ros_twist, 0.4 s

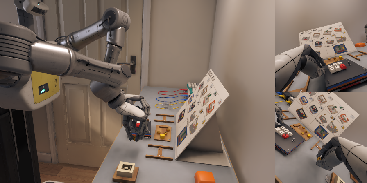R 575 -182 68, 0 0 -100, 98 19 0, 6, tips 17 39 135, 27 62 136, 7 60 135, -12 47 60. L 571 53 45, 50 -36 -79, -86 -16 -48, 5, tips 17 -42 133, 26 -62 135, 7 -63 136, -11 -44 71. Base. Camera 707 -917 481, -16 94 -30, 98 18 2

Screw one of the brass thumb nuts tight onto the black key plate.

right_twist: {linear: {x: 0.064, y: 0.194, z: 0.020}, angular: {x: 0.00, y: 0.01, z: 0.19}}
right_gripper: {position: 0.000}
right_thumb: {thumb_x: 0.000, thumb_y: 0.000, thumb_z: 0.000}
right_index: {index_x: 0.000, index_y: 0.000, index_z: 0.000}
right_middle: {middle_x: 0.000, middle_y: 0.000, middle_z: 0.000}
right_ring: {ring_x: 0.000, ring_y: 0.000, ring_z: 0.000}
left_twist: {linear: {x: 0.000, y: 0.000, z: 0.000}, angular: {x: 0.00, y: 0.00, z: 0.00}}
left_gripper: {position: 0.034}
left_thumb: {thumb_x: 0.000, thumb_y: 0.000, thumb_z: 0.000}
left_index: {index_x: 0.000, index_y: 0.000, index_z: 0.000}
left_middle: {middle_x: 0.000, middle_y: 0.000, middle_z: 0.000}
left_ring: {ring_x: 0.000, ring_y: 0.000, ring_z: 0.000}
cmd_vel: {linear: {x: 0.000, y: 0.000}, angular: {z: 0.000}}
